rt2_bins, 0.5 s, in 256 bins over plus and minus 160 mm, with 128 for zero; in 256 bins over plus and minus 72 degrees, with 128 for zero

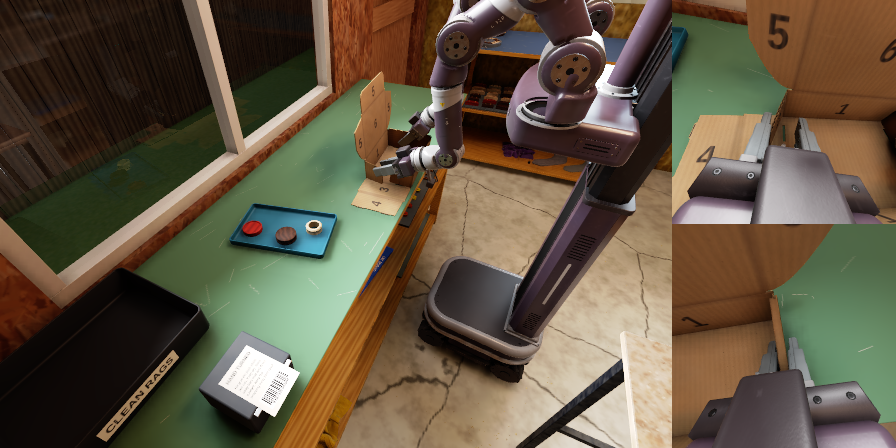R 461 -34 31, 62 0 -79, 10 -99 9, 16. L 441 198 58, 87 -2 -49, -2 -100 -1, 36. Base. Camera 87 1014 648, 40 -61 -68, -86 -52 -4

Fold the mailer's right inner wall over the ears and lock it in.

0 127 127 117 128 128 128 220 128 128 132 128 128 128 158 128 128 128
